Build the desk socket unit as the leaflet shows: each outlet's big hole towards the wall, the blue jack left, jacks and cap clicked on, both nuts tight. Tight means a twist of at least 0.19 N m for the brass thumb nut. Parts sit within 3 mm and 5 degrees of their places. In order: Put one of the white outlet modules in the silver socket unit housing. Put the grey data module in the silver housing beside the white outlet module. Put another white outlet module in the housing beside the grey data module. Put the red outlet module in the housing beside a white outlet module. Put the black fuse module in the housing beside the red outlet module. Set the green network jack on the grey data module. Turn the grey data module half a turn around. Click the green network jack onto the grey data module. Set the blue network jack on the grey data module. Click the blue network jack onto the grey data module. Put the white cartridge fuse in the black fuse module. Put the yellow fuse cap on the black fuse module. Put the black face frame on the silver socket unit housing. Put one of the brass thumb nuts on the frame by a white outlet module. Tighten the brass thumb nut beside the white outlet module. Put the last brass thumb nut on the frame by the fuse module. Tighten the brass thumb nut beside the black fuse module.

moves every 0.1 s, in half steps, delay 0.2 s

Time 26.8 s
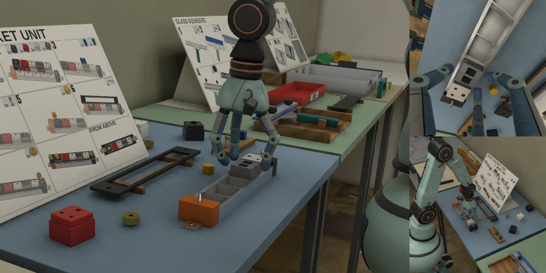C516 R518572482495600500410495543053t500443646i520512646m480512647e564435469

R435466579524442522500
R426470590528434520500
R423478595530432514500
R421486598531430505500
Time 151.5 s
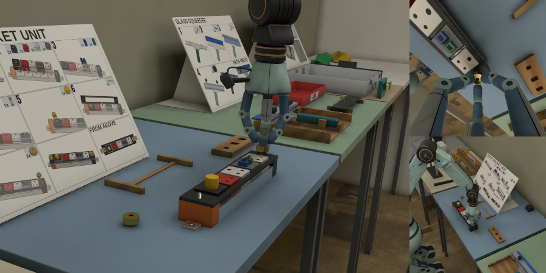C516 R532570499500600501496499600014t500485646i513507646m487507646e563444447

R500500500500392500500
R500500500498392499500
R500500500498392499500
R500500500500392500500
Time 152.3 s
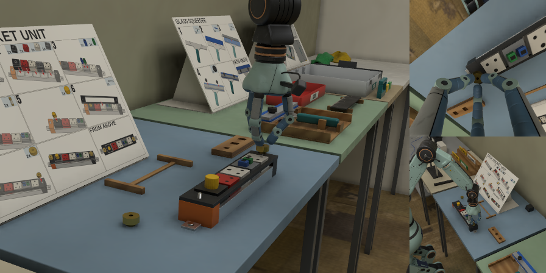C516 R532570499500600500401500487014t500485646i513507646m487507646e563444447

R500500500498392499500
R500502500500392500500
R500500500500390500500
R500500500500390500500
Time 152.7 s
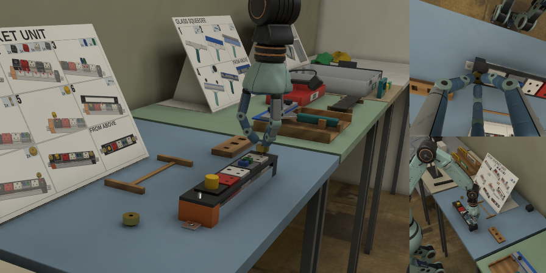C516 R532570499500600500443500418014t500485646i513507646m487507646e563444447

R500502500500400500500
R500508500500438500500
R500514500500478500500
R500512500
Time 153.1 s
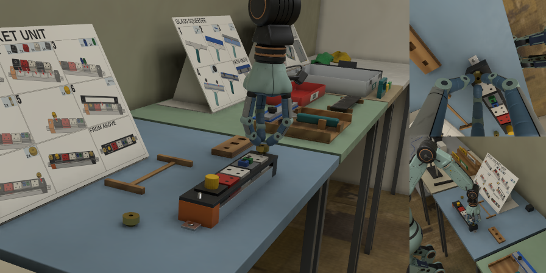C516 R532570499500600500525500403014t500485646i513507646m487507646e562444448

hold
hold
R497510500500550500500i502501502
R497510500500600500500i502501503
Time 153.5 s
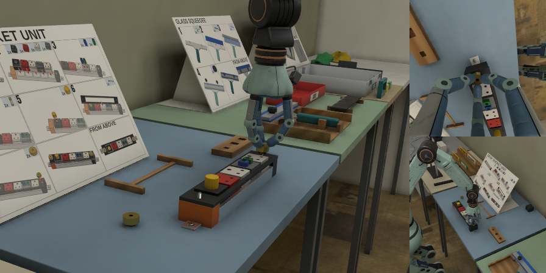C516 R532571499500600500530500404013t500485646i512507645m487507646e562445448

R499510502502620501500
R499510502502620501500
R499510502500620503500i502504504m498499501
R499510502502620501500i502505504
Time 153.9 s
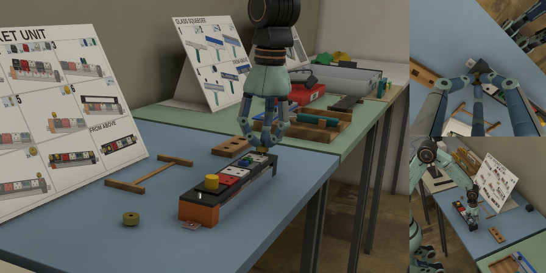C516 R532571499501600500461501408013t500485646i513505645m487508646e562445448

R499510502500618500500i503506504
R499508502500620500500i501503501
R500508500500620500500
R500508500502622501500t500500501i498500499
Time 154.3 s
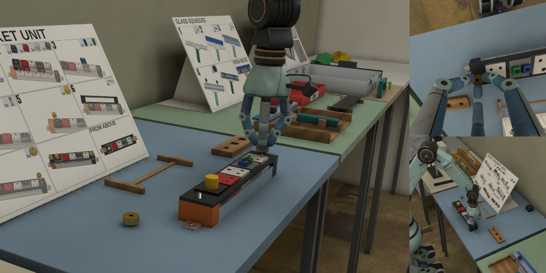C516 R532571499500600500404500472016t500485646i515509649m488508646e562445448

R500508500500620500500i498500499
R500508500500618500500i498499498
R500508500500620500500i498499498m498499501
R498508499500620500500i498498498
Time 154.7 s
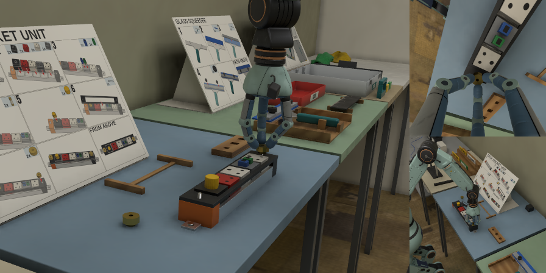C516 R532571499501600500426500567016t500485647i515510648m487508646e562445448

R498508499502620501500m498499501
R500508500502618501500
R500510500500620503500t500499501i500499500
R498510499499620502500
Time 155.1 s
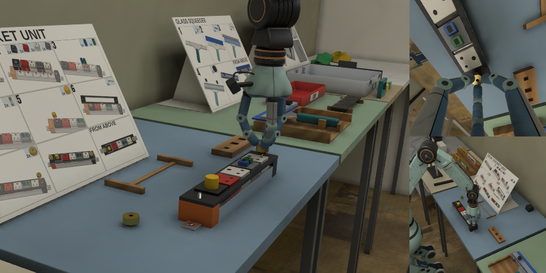C516 R532571499501600500506499600014t500485647i513508646m486508647e562445448

R498510499500620500500t500498501
R498510499500620500500
R498510499502622501500
R500508500502618501500m498498501
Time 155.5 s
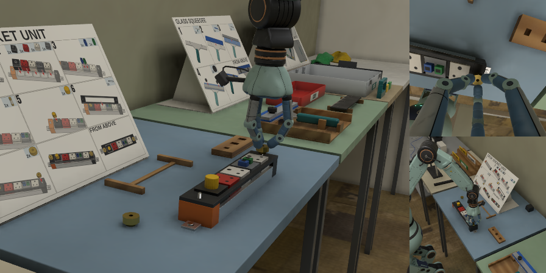C516 R532571499500600500582500557015t500486647i513508646m487509647e562445448

R497508500500618500500t500497501
R497510500500620500500
R497508500500620500500
R497508500500612500500m497497501
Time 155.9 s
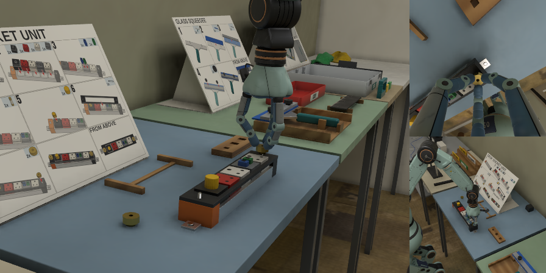C516 R532571499500600500596500472015t500485647i514508647m487509646e562445448

R500508500500568500500
R500508500500524500500
Ri498500501m500499500
R498506499500502500500
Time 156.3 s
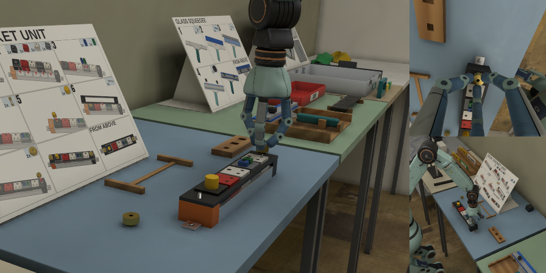C516 R532572499500600500569500428017t500483647i514507646m485507647e562445448

Rm501499500
Rt500501499
R498500499i498501500m502500499
R498494499500494500500
R500496500500452500500t500501500m502500499
R500498500500408500500m501501500
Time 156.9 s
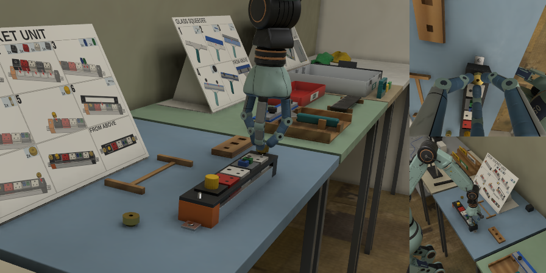C516 R532571499500600500569500428016t500484647i514507647m486507647e562444448

R500500500500388500500i500500499
R500500500500382500500i501500500
R500500500500382500500
R500500500498382499500
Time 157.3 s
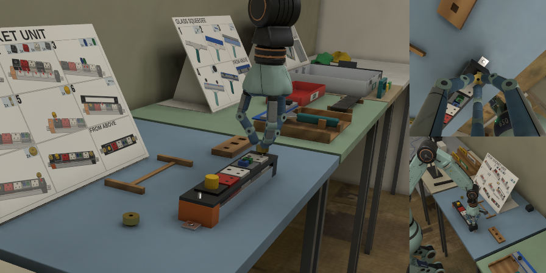C516 R532571499500600500599500487015t500484647i513508647m487508647e562444448

R500500500498384499500
R500500500500382500500
R500500500500382500500
R500500500498382499500
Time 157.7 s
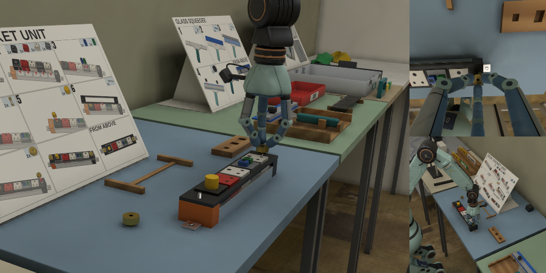C516 R532571499500600500572499570015t500484647i513508647m487508647e562444448

R500500500498382499500
R500500500497382500500
R500500500499384502500
R500500500500384500500
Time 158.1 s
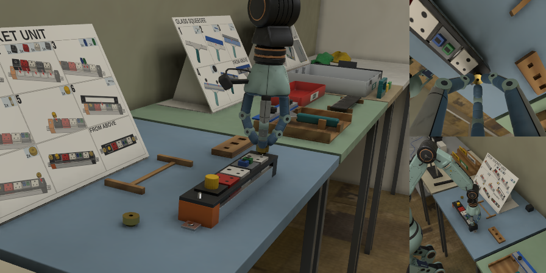C516 R531571499500600500501500600015t500484647i513508647m487508647e562444448

R500500500500382500500
R500500500500384500500
R502500501500382500500
R500500500500384500500
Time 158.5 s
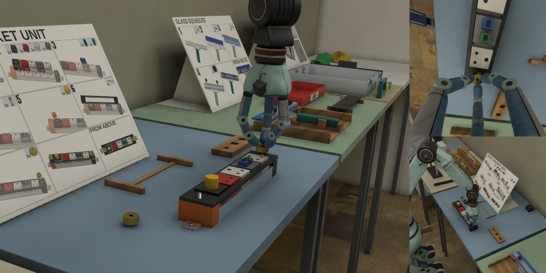C516 R531570499500600500423500564015t500484647i513508647m487508647e563444448

R500500500501384498500
R500500500501384498500
R500500500498382499500
R500502500498384499500
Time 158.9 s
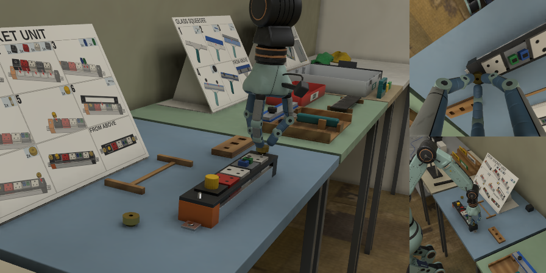C516 R532570499500600501405500469015t500484647i513508647m487508647e563444448

R500502500500382500500
R500500500500382500500
R500498500500382500500
R500500500500392500500
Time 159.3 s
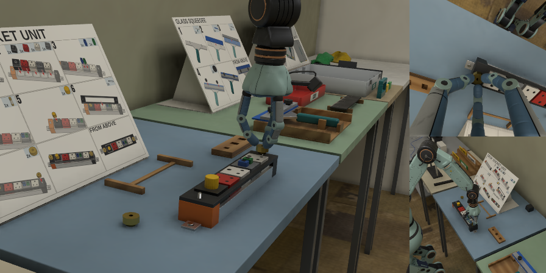C516 R532571499500600500465500406015t500484647i513508647m487508647e562444448

R500508500500432500500
R500514500
R500510500500496500500
hold
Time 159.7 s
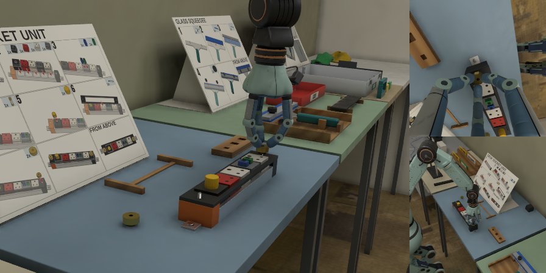C516 R532571499500600500526500403015t500484647i513508647m487508647e562445448

hold
R499510502500552500500
R499510502500602500500t500501500
R500510500500616500500m499500501
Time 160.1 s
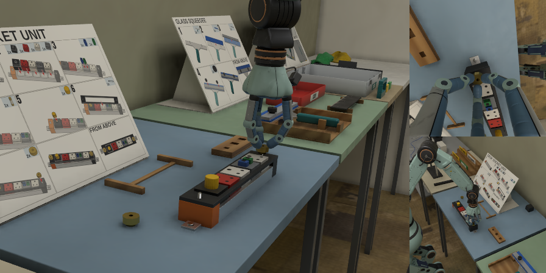C516 R532571499500600500523500403015t500484647i514508646m487508646e562445448

R500510500500618500500
R500510500501618498500
R500510500501620498500m498500501
R500510500500620500500
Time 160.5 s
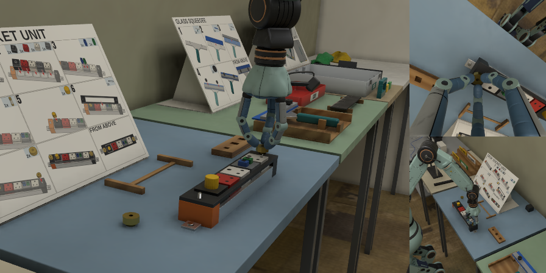C516 R532571499500600500450500414014t500484647i514507646m487508646e562445448

R500510500500620500500i499502501
R500510500500620500500t500501499m498501501
R500510500500620500500
R500510500500620500500i500503501
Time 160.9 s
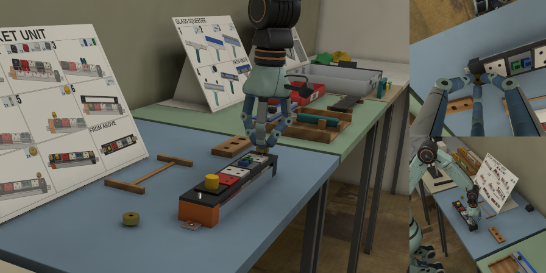C516 R532571499500600500400500496014t500484647i513506646m487507646e562445448

R500510500500620500500
R500510500500620500500m499501502
R500510500500620500500
R500510500500620500500i501504502
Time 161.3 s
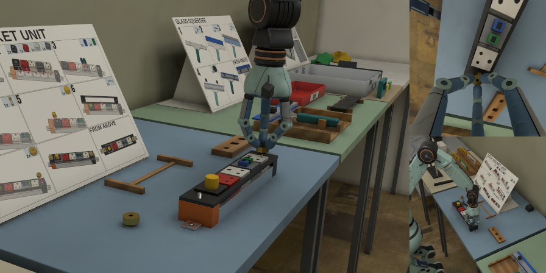C516 R532571499500600500435500576014t500485646i513507646m486507646e562445448

R498510499500620500500m499501502
R498510499500618500500t500501500
R498510499500622500500
R498510499499622502500t500500501
